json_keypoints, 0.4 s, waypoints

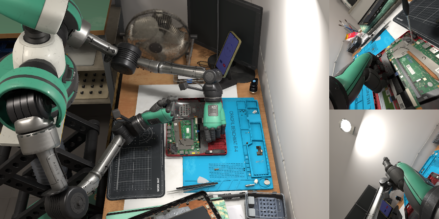R 441 15 217, 53 76 39, 77 -62 17, 0, tips 54 100 77, 23 46 56, 5 45 53, -12 42 46, -29 41 43. L 555 -10 10, 0 1 -100, 6 100 1, 1, tips 18 -35 106, 18 -59 108, 7 -43 74, -10 -40 65, -21 -39 59. Base. Camera 439 -1183 1246, -2 73 -68, 100 -3 -6
{"right": {"points": [377.5, -76.3, 170.9, 433.2, 20.7, 215.5, 448.5, 8.3, 218.9], "thumb": [53.7, 99.7, 77.5], "index": [22.8, 46.4, 56.2], "middle": [4.8, 44.6, 52.8], "ring": [-12.5, 42.0, 46.3], "little": [-28.9, 40.5, 43.5]}, "left": {"points": [555.4, -11.4, 130.1, 555.6, 0.4, 10.2, 554.4, -20.3, 10.0], "thumb": [17.9, -35.4, 106.1], "index": [18.2, -58.7, 107.9], "middle": [6.5, -43.5, 74.2], "ring": [-9.7, -39.8, 65.5], "little": [-21.2, -39.0, 59.2]}, "base": [0.0, 0.0, 0.000]}

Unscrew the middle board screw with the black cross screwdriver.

{"right": {"points": [396.4, -90.5, 168.8, 417.8, 19.5, 213.0, 436.4, 12.7, 216.4], "thumb": [54.6, 99.6, 77.3], "index": [22.9, 48.3, 55.3], "middle": [4.6, 47.4, 51.6], "ring": [-12.7, 43.9, 45.4], "little": [-29.1, 41.5, 42.3]}, "left": {"points": [555.6, -11.2, 123.8, 555.3, 2.5, 4.1, 554.0, -20.1, 3.6], "index": [17.2, -62.5, 111.2], "middle": [6.5, -43.9, 74.8], "ring": [-9.7, -39.8, 65.6], "little": [-20.7, -38.4, 58.6]}, "base": [-0.2, 0.0, 0.000]}
